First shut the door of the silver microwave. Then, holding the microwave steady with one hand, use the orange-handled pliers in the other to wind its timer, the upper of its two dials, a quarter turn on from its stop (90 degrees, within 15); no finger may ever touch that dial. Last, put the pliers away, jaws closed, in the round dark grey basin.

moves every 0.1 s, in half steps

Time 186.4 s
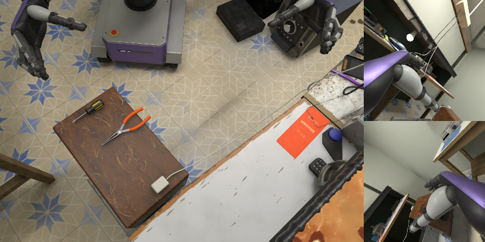C568 R405683386581501441442506419168t526481716i537682718m507683719r478684713l451681680e342753553 L612685412433497426430535562168t526518716i537318718m507317719r478316713l451319680e629687605

R500536502500500500500e526544491 L500536502e505538482
R500536502e524544491 L500536502e505538482
R500538502e524544493 L500538502e505538482
R500542500e522544495 L500540502e505540482
R500536502e520544493 L500536502e505540482
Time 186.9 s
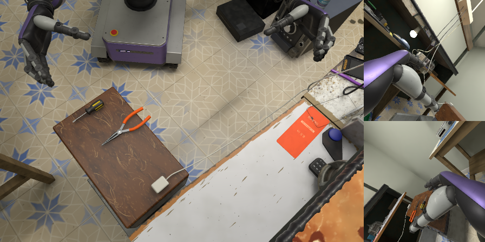C568 R405694386581501442442506419168t526482716i537682718m507683719r478684713l451681680e349765553 L612696412433497426430535562168t526518716i537318718m507317719r478316713l451319680e629695605

R500538502e522544495 L500538502e503540482
R500538502e522542493 L500538502e503540482
R502536500e520542491 L500536502e503540482
R502536502e520542493 L500536502e505538482
R500536502e522542495 L502538502e505538482
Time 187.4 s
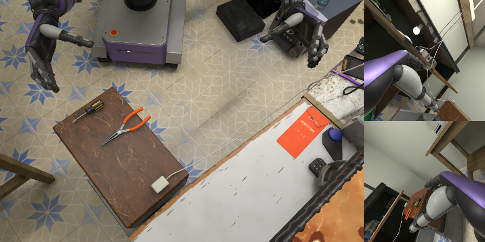C568 R405705386581501442442506419168t526481716i537682718m507683719r478684713l451681680e355777553 L612707412433497426430535562168t526518716i537318718m507317719r478316713l451319680e629704604

R498534502e524542495 L502538502e503540482
R500528502e526540491 L500532502e503538482
R500522502498500500500e527540485 L500522502e505536484
Re527530483 L500510502498500502500e505528484
L500500502e505518484
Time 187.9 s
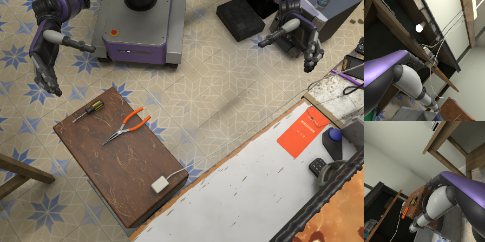C568 R405711386581500442442506419168t526481716i537682718m507683719r478684713l451681680e362788552 L612714412433496426430535562168t526518716i537318718m507317719r478316713l451319680e628711604

Le507508484
R500500500500500500500
hold
hold
R500500502
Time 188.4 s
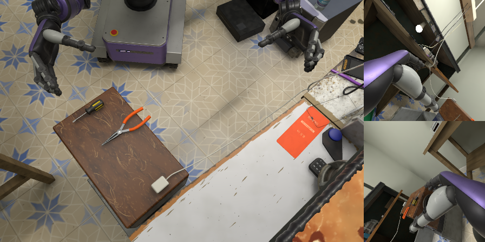C568 R405711386581500442442506419168t526481716i537682718m507683719r478684713l451681680e363788551 L612713412433496426430535562168t526518716i537318718m507317719r478316713l451319680e628711603

Li501500500r500504501
Li502500500m501500500r500543500l502518508
Li504500500m503500500r502595470l507569507
Lm504500500r504600425l512606470
Lr503561409l509586426
